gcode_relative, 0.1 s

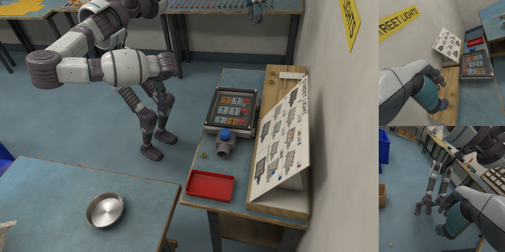R 466 -258 937, 0 0 -100, -84 54 0, 34, tips 21 31 153, 33 85 155, 9 85 154. L 737 188 1161, 1 1 -100, -79 61 0, 35, tips 21 -31 153, 34 -86 155, 9 -86 154. Base. Camera 1249 -1003 1769, -46 53 -71, 82 55 -12

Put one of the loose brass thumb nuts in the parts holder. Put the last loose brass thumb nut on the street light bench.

T1 G91 G1 X-4.7 Y-3.6 Z-24.9 A0.0 B0.0 C0.0 S33.4
T2 G91 G1 X0.0 Y0.0 Z0.0 A0.0 B0.0 C0.0 S34.4
